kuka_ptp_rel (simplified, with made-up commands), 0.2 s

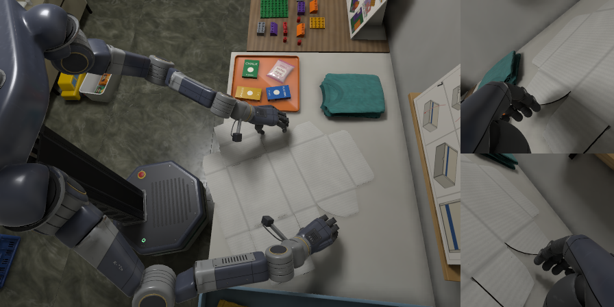R joints 49 57 -71 53 84 -38 -40, 672 -318 24, 24 10 -97, 89 38 26, 63, tips 13 12 125, 21 90 126, 4 89 125, -12 90 122, -28 92 108. L joints 20 41 -68 77 2 -55 47, 620 45 24, 25 -2 -97, -96 12 -25, 64, tips 12 -10 124, 21 -89 126, 4 -89 125, -12 -90 122, -28 -92 108. Torso joints 528. Base. Camera 466 -392 901, -1 40 -92, 98 -16 -8

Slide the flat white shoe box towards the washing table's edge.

R: PTP_REL {A1 6.57, A2 -2.37, A3 -3.74, A4 8.88, A5 -7.81, A6 1.20, A7 9.62}
R: GRIP(73.2)
R: SET_thumb({thumb_x 1.6, thumb_y -2.6, thumb_z -0.4})
L: PTP_REL {A1 2.53, A2 -0.31, A3 -1.28, A4 1.09, A5 3.32, A6 2.83, A7 -4.47}
L: GRIP(73.4)
L: SET_thumb({thumb_x 1.2, thumb_y 2.4, thumb_z 0.0})
